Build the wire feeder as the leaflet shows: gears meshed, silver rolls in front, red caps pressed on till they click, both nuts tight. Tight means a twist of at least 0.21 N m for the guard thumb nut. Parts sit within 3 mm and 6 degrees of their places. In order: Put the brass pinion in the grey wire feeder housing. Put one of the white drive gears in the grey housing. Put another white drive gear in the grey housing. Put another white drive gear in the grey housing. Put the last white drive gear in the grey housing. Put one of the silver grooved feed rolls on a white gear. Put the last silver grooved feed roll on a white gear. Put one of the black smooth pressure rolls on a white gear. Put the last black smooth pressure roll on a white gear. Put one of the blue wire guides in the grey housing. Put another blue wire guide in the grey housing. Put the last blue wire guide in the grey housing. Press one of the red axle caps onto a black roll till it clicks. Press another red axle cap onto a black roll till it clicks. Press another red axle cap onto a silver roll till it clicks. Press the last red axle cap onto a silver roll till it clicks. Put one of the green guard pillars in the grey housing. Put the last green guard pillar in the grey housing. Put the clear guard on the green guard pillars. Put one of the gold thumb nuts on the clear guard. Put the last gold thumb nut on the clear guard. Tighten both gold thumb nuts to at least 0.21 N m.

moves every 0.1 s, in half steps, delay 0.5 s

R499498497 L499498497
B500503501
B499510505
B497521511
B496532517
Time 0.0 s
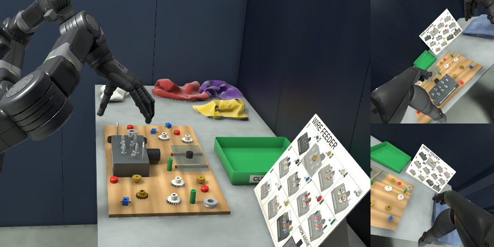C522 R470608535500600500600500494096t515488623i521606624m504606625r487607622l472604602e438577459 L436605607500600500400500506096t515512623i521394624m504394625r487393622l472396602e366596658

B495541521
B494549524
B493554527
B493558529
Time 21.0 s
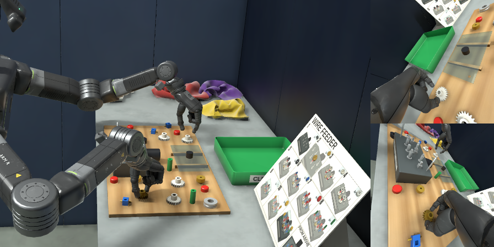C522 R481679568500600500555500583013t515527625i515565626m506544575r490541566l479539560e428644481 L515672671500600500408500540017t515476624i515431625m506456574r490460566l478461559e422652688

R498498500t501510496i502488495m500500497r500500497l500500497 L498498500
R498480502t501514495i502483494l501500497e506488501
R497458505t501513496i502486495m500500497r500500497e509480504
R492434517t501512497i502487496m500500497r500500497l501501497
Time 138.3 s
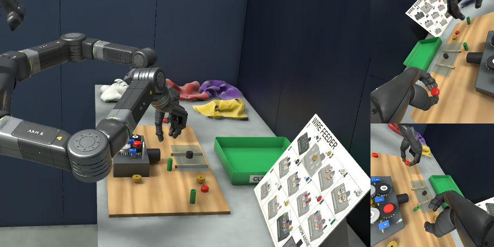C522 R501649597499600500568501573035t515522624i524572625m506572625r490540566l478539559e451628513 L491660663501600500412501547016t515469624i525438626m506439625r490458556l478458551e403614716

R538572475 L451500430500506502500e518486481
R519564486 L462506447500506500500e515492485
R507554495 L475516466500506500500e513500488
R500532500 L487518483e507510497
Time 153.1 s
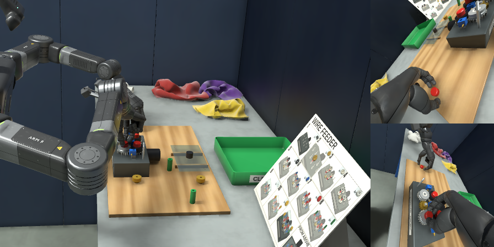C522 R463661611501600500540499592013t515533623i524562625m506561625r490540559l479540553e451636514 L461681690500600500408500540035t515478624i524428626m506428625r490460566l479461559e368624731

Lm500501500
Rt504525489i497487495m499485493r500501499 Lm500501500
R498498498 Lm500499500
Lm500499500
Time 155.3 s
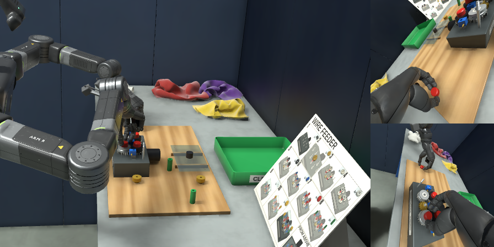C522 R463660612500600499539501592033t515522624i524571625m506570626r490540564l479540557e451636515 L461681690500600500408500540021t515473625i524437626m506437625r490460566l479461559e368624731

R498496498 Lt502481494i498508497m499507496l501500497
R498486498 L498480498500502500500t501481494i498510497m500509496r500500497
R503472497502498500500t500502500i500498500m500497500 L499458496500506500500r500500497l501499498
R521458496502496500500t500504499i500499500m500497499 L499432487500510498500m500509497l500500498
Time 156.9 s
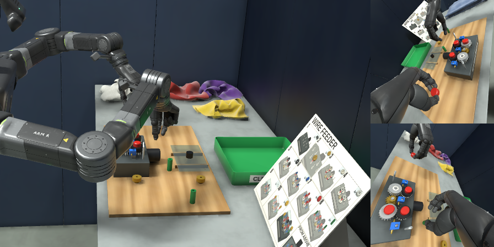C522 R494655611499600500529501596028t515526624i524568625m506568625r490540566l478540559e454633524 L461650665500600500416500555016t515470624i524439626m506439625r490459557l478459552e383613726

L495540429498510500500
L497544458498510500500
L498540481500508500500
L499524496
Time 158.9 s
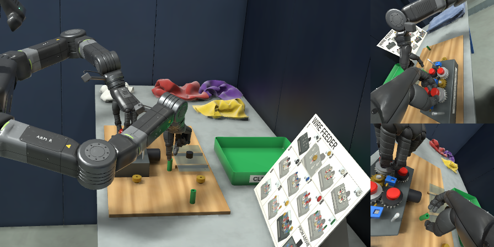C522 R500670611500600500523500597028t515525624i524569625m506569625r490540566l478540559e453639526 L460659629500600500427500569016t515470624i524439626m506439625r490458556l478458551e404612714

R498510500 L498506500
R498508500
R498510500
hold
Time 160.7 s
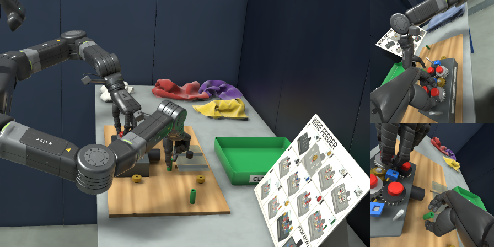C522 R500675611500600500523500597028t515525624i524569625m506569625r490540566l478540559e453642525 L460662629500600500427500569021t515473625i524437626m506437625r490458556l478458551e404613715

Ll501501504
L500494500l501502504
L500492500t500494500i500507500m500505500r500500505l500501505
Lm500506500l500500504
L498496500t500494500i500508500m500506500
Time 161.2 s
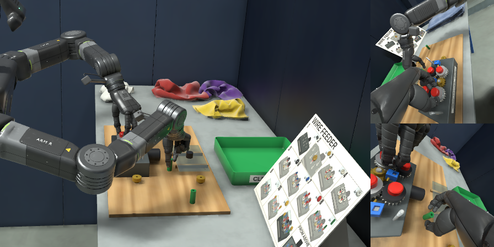C522 R500675611500600500523500597028t515525624i524569625m506569625r490540566l478540559e453642525 L460662629500600500427500569025t515474625i524434626m506434626r490460558l478459552e404613715

Lt500500499i499502499
L498498500t501487496i498508497m500505497r500500499l500500499
Lt503475491i497513495m500510495r500500497l501500497
Lt504464485i497519493m499514492
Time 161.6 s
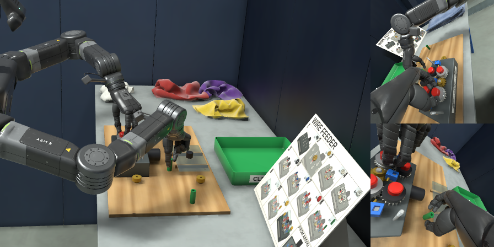C522 R500675611500600500523500597028t515525624i524569625m506569625r490540566l478540559e453642525 L461661630500600500427500569020t515471625i524436626m506436626r490460564l479462558e404613715

Lr500500497l501499497
L498500500t504468486r500500497l501500497
L500506498m500514493
L500512498r500500497l500500498
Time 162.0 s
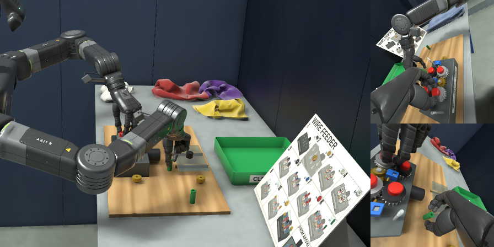C522 R500675611500600500523500597028t515525624i524569625m506569625r490540566l478540559e453642525 L461661630500600500427500569017t515471625i524439626m506439625r490460565l478461559e404613715

L498514500
L498520500r500499497l500500498
L498524500
L498526500l500499498
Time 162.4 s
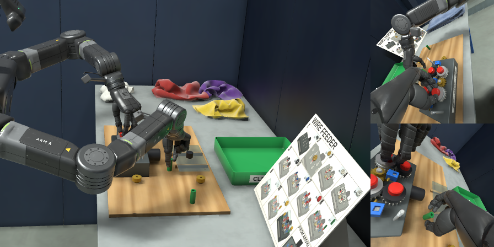C522 R500675611500600500523500597028t515525624i524569625m506569625r490540566l478540559e453642525 L460661630500600500427500569012t514467624i525440626m505440625r490460561l479460555e404613715

L500498500
Lt505471488i496516494m500513494r499499499
L500500498t505473489l500499499
Lt504476491i496514495m499511495r499498499
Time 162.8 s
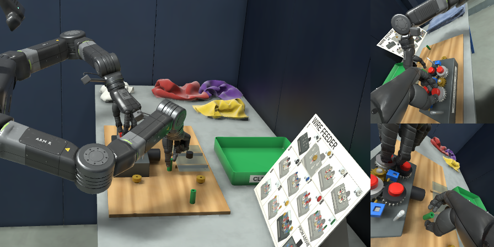C522 R500675611500600500523500597028t515525624i524569625m506569625r490540566l478540559e453642526 L460661630501600500427501568012t514467624i525440626m506439625r491460558l479460553e404613715

Lt503481494i497511496m499508496r500499500l500499500
Lt502487496i498509497m499506497r500499501l500500501
L498498500t502493498i499506498m500503499r500500502l501501502
Lt502494498i499505498m500502499r500501503l501501503
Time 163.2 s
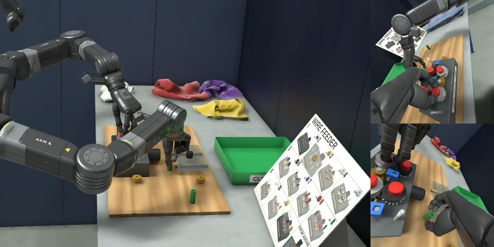C522 R500675611500600500523500597028t515525624i524569625m506569625r490540566l478540559e453642526 L461661630499600500427499569012t514467624i525440626m506440625r490459557l479459552e404613715

Lr500501504l501501503
Ll500501503
L498498500
hold
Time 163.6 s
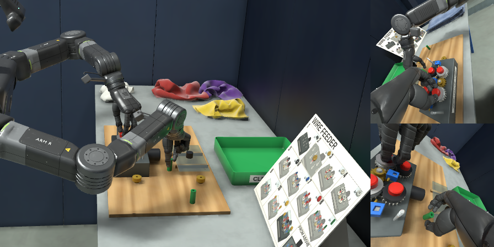C522 R500675611500600500523500597028t515525624i524569625m506569625r490540566l478540559e453642526 L460661629500600500427500569012t514467624i525440626m506440625r490458557l478459552e404613715

hold
hold
Rt500502500i500498500m500498500 Lt501495499i499503499m500501499r500500501
Rt500505500i500496500m500495500 Lt500498500i500501500m500501500r500500501
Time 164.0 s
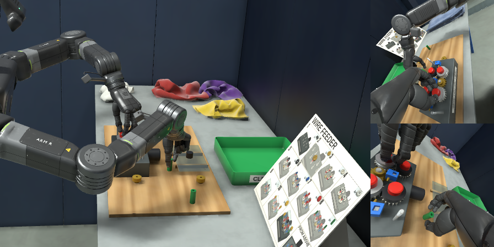C522 R500675611500600500523500597028t515525624i524569625m506569625r490540566l478540559e453642525 L460660630500600500427500569012t514467624i525440625m506439625r490459562l478460556e404613715

Ri500496500 Lt500501500i500499500m500499500r500500499
Rt500504500i500496500m500495500 Lt500502500i500499500m500499500r500500499
Rt500503500i500496500m500495500 Lt500502500i500498500m500498500
Rt500503500i500495500m500495500 Lt500503500i500498500m500497500
Rt500503500i500495500m500495500 Lt500506500i500493500m500494500r500500501
Rt500504500i500495500m500495500 Lt501507500i499490499m500493500r500500502l500500502
Rt500504500i500495500m500495500 Li499493499
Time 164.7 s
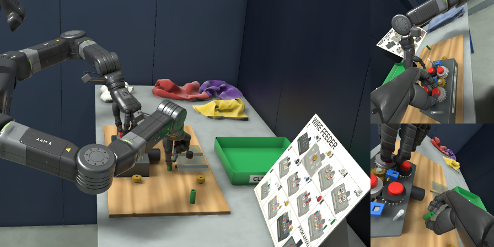C522 R500675611500600500523500597019t515530624i524564625m506563625r490540566l478540559e453642525 L460660630500600500427500569015t514468624i525439626m506439625r490459561l478460556e404613715

Rt500499500i500495500m500497500 Li499497500r500500502
Rt500505499i499498499m500498499 Lr500500502l501500501
Rt501511496i499497498m500497497r500500498l501500498 Ll501500501
Rt501517495i498496498m500495497r500500497 Li500501500r500501501
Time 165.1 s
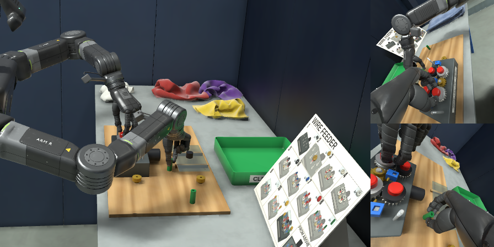C522 R500675611500600500523500597010t515533624i524559625m506557625r490540566l478540559e453642525 L460660630500600500427500569026t514474624i525432625m506433625r490459562l478460557e404613715

Rt501514495l501500497 Lt501500501r500501501l500500501
Rt501513496i498493498m499493497r500500497
Ri499492497r500500497l500500498 Lm501499500
R498494500r500500497l500500498 L498494498
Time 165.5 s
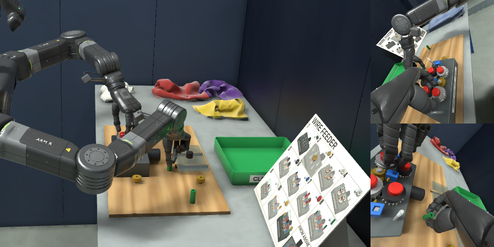C522 R500675611500600500523500597008t515533624i524557625m506556625r490540566l479540559e453642525 L460660630500600500427500569032t514477624i524429625m506430625r490459565l479461559e404613715

R498478500 L500480500500498500500
R496458501r500500497l500501498 L503462507500494500500t500501500i500499500m500499500
R484436507 L513448527500490500500
R472422517 L524444552500486500500
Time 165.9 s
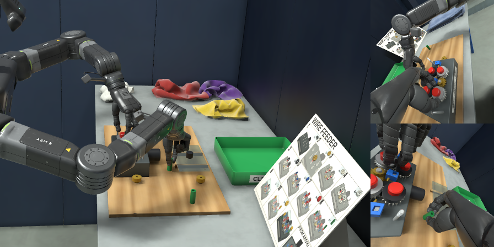C522 R500675611500600500523500597006t516536624i523558626m506556625r490540562l479540556e453642525 L460660630500600500427500569032t515477625i524430625m506430625r490460566l479461559e404613715

R455418529r500501498l500501498 L537450577500484500500
R438422540 L545464594500484500500
R424430547 L552476603500484500500e469500520
R420440550t500513496r499502499 L552484603500484500500
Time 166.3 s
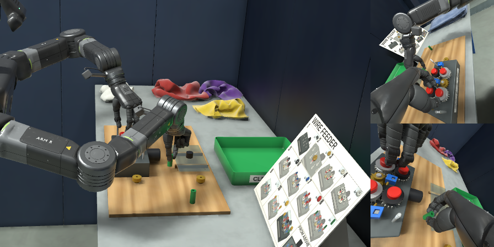C522 R499668612500600500523500597006t516535624i524557625m506556625r490540559l479540553e454639526 L462654632500600500425500566033t515477625i524429625m507429625r490460566l479461559e403611715

R415452553 L552492603500482500500
R411462555e507472536 L550500601502484500500
R408470556e506472540 L552506603502484498500
R408476556e503476542 L550512601502484498500
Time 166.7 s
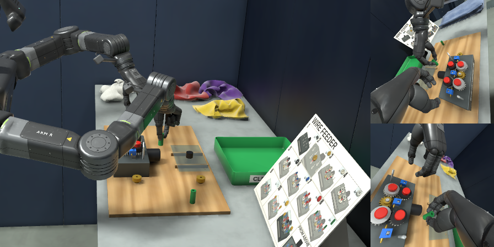C522 R488653619500600500523500597006t516535624i524557625m506556625r491541557l478541551e455632529 L470647650500600499418500557034t515477625i524429625m507429625r490460566l479461559e397610719

R418488550 L543520587500482498500
R434498541 L533524566500482500500
R456512525 L523530544502484500500
R475520513 L515528526502484498500
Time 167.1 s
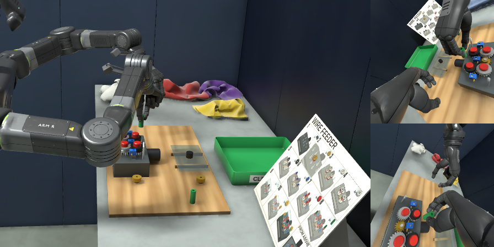C522 R470644631500600500523500597006t515535624i524557625m506556625r490542556l478542551e456626535 L481646672500600499412500547034t515477625i524429625m506429625r490460566l479461559e393612721

R487516503 L506518509
hold
hold
L497496497
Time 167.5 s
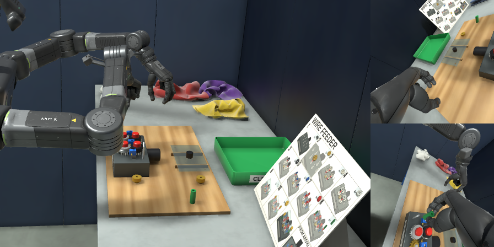C522 R456644639500600500523500597006t515535624i524557625m506556625r490542556l478542551e456624543 L488652687499600499407500536034t515477625i524429625m506429625r490460566l479461559e394615722

hold
hold
hold
R499498496 L499496496
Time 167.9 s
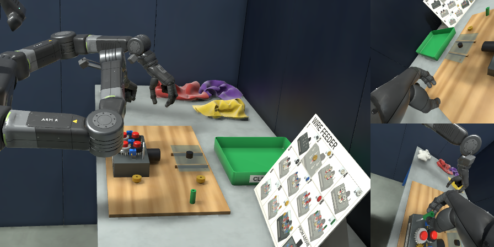C522 R455646640500600500523500597006t515535624i524557625m506556625r490542556l478542551e456626543 L489654689500600500405500532034t515477625i524429625m506429625r490460566l479461559e393616722

hold
hold
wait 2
R499498496
hold
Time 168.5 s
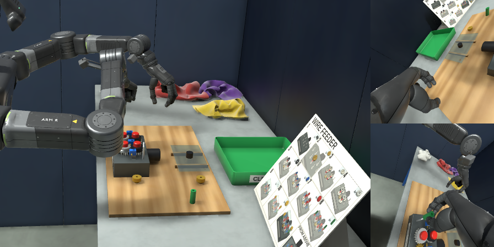C522 R455647640500600500523500597006t515535624i524557625m506556625r490542556l478542551e456626543 L489654688500600500405500532034t515477625i524429625m506429625r490460566l479461559e393616722

R497502495
R497506497
R498508498
R498508498
R498510498
R498510498
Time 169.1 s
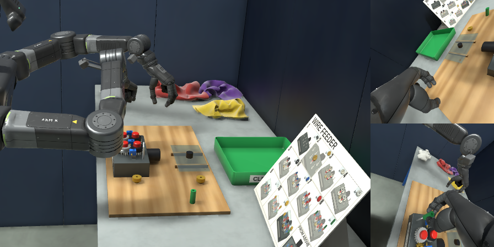C522 R455647640500600500523500597006t515535624i524557625m506556625r490542556l478542551e456626542 L489654688500600500405500532034t515477625i524429625m506429625r490460566l479461559e393616722

R498508498
R498508498
R498510498
R498510498
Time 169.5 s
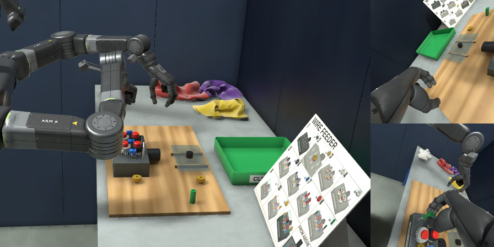C522 R455649640500600500523500597006t515535624i524557625m506556625r490542556l478542551e456627542 L489654688500600500405500532034t515477625i524429625m506429625r490460566l479461559e393616722

R498508498
R498508498
R498508498
R498510498
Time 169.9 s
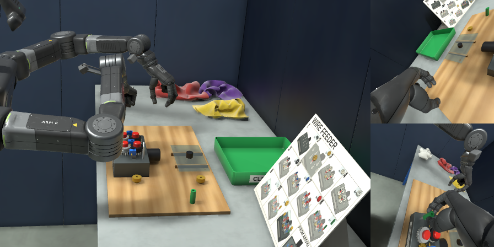C522 R455651640500600500523500597006t515535624i524557625m506556625r490542556l478542551e456629542 L489654688500600500405500532034t515477625i524429625m506429625r490460566l479461559e393616722

R498510498
R497510497
R497508497
R498508498
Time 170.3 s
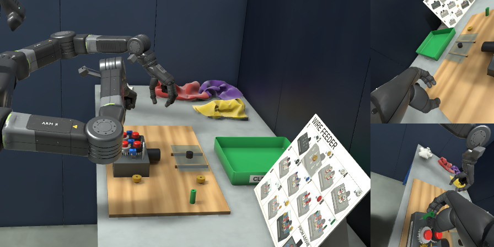C522 R455654640500600500523500597006t515535624i524557625m506556625r490542556l478542551e456630541 L489654688500600500405500532034t515477625i524429625m506429625r490460566l479461559e393616722

R498508498
R498510498
R498508498
R498508498
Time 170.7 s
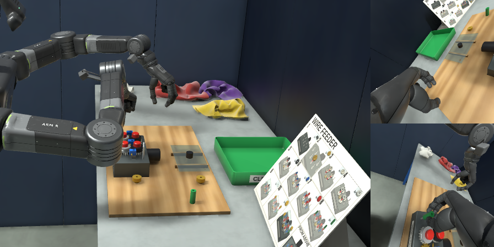C522 R455656640500600500523500597006t515535624i524557625m506556625r490542556l478542551e456632541 L489654688500600500405500532034t515477625i524429625m506429625r490460566l479461559e393616722

R498508498
R498510498
R498510498
R498510498
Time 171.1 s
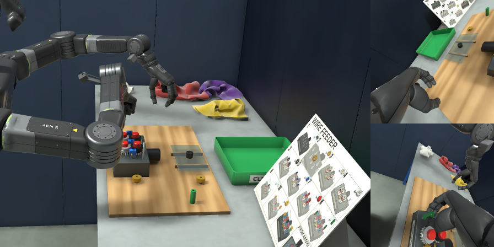C522 R455658639500600500523500597006t515535624i524557625m506556625r490542556l478542551e456633541 L489654688500600500405500532034t515477625i524429625m506429625r490460566l479461559e393616722

R498508498
R498506498
R498504498
hold
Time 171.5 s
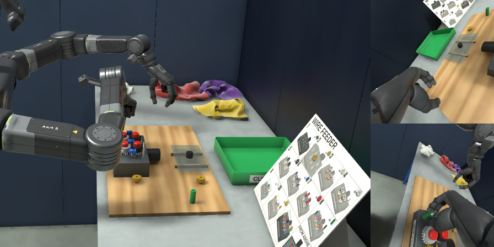C522 R455661639500600500523500597006t515535624i524557625m506556625r490542556l478542551e455634540 L489654688500600500405500532034t515477625i524429625m506429625r490460566l479461559e393616722

hold
hold
Rt501507498i499496499m500497499
Rt500501500i500499500m500499500
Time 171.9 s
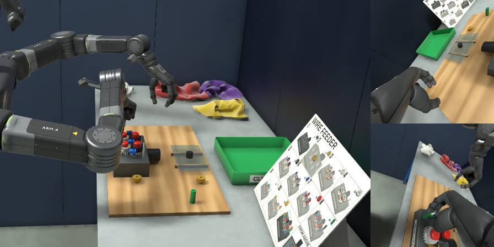C522 R455662639500600500523500597006t515535624i524557625m506556625r490542556l478542551e455636540 L489654688500600500405500532034t515477625i524429625m506429625r490460566l479461559e393616722

Rt500499500i500501500m500501500
Rt500498500i500502500m500502500
Ri500503500m500503500
Rt500498500i500503500m500503500
Rt500493500i500507500m500509500r500500503l500499501
Rt500495500r500499504l501498505
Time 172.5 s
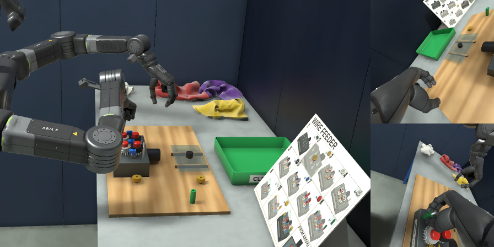C522 R455663639500600500523500597008t515534624i524557626m506556625r490542556l478542551e455636540 L489654688500600500405500532034t515477625i524429625m506429625r490460566l479461559e393616722

Rr500497505l500499504
Rt500499500r500499505
Rr500499504l500500502
Ri499501500r500501503
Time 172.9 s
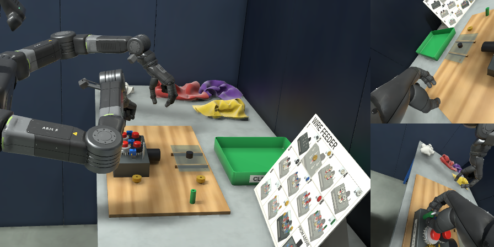C522 R455663639500600500523500597013t515532624i524561625m506560625r490542556l478541551e455636540 L489654688500600500405500532034t515477625i524429625m506429625r490460566l479461559e393616722

Rr500500502 L500492490500502500500
Rr500500502l500500502 L507486479500506500500
R498488498 L515486458500512500500e528488482
R498468498500502500500 L526496438500514500500
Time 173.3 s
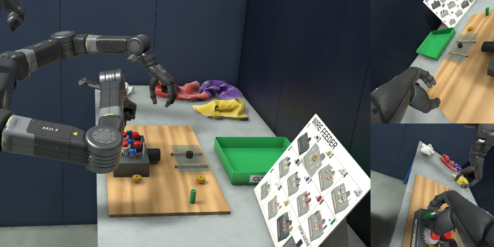C522 R455663639500600500523500597024t515527624i524566625m506567625r490540562l478540556e455636540 L489654688500600500405500532034t515477625i524429625m506429625r490460566l479461559e393616722

R499444496500506500500t500498500i500501500m501501500l501500501 L534504417500516500500
R504426491500510500500 L539514404500516500500
R518428473500512500500e503454486 L540516398500516500500
R540442445500512500500m500501500l500499501 L540518398500516500500
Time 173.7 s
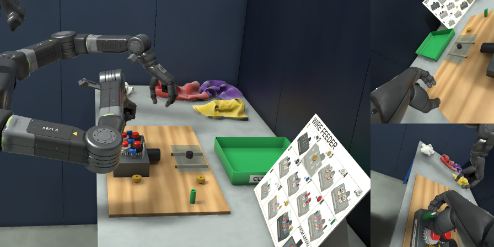C522 R455663639500600500523500597025t515527624i523567626m506567625r490540565l478540558e455635540 L490653686500600500406500535034t515477625i524429625m506429625r490460566l479461559e396615720

R557460422500512500500 L542520399500518498500e565504436
R568472412500512500500 L543522397500518498500
R568482412500512500500 L542522399500516498500
R565488414500512500500 L541524402500516498500
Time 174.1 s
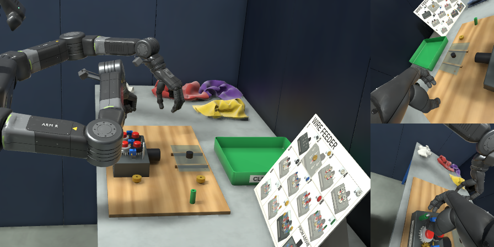C522 R456651638500600500528500596027t515525624i523568626m507568625r490540566l479540559e456628540 L498655669500600500411500545034t515477625i524429625m506429625r490460566l479461559e408615712

R565492414500512500500 L536528409500516498500
R566494412500512500500 L529530422500516500500
R568498412500512500500e482502443 L522530445500514500500
R565502414500512500500 L513530470500512498500
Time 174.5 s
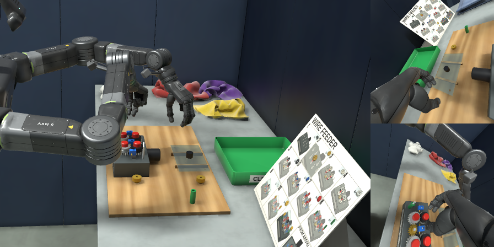C522 R468644624500600500536500593028t515525624i523568626m507569625r490540566l478539560e455626527 L507660649499600500417499556034t515477625i524429625m506429625r490460566l479461559e421617698

R565504416498514500500 L503524488498508498500
R565508416498514500500 L498514498
R567510418500512498500 L498500502
R567514416500512498500
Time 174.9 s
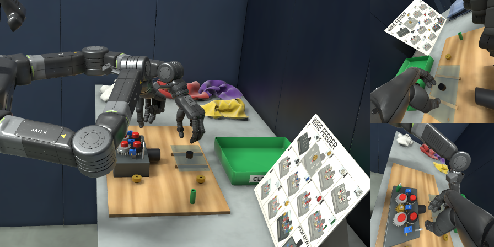C522 R482643606500600500544500590028t515525624i523568626m507569625r490540566l478539560e452627514 L515666632499600500424499565034t515477625i524429625m506429625r490460566l479461559e430621684

R565520416500512500500
R563526417498512500500
R559538423498512500500e490510481
R556552430500512498500e489516483 Le503494497
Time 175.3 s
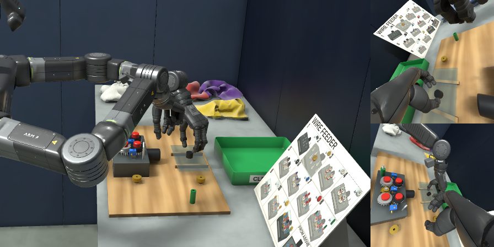C522 R497644589499600500552500585028t515525624i523568626m507569625r490540566l478539560e448628506 L516670629500600500427500568034t515477625i524429625m506429625r490460566l479461559e431624682

R540564447500514500500
R520568474500514500500
R504562493498512498500
R498552500498508498500
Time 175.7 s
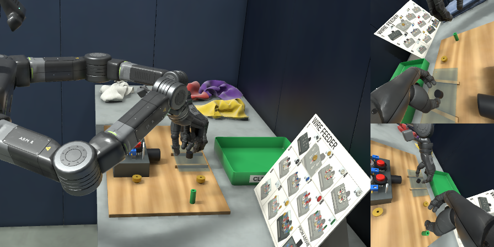C522 R510649572500600500559500581028t515525624i523568626m507569625r490540566l478539560e446630501 L516670629500600500427500568034t515477625i524429625m506429625r490460566l479461559e431624682

R498532502
R497514503500502500500
hold
hold
